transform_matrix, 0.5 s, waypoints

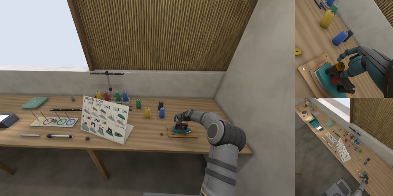R 629 -52 899, 2 0 -100, 97 26 2, 9, tips -2 24 104, 27 53 105, 5 38 58. Base. Camera 27 162 1575, 80 3 -59, 4 -100 0
matrix: -0.259 0.966 0.019 0.629 0.966 0.259 -0.003 -0.052 -0.008 0.018 -1.000 0.899; gripper: 0.009; thumb: -0.002 0.024 0.104; index: 0.027 0.053 0.105; middle: 0.005 0.038 0.058
base: 0.000 0.000 0.000

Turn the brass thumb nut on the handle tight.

matrix: -0.259 0.966 0.019 0.629 0.966 0.259 -0.003 -0.053 -0.008 0.018 -1.000 0.899; gripper: 0.000; thumb: 0.012 0.037 0.103; index: 0.019 0.039 0.101
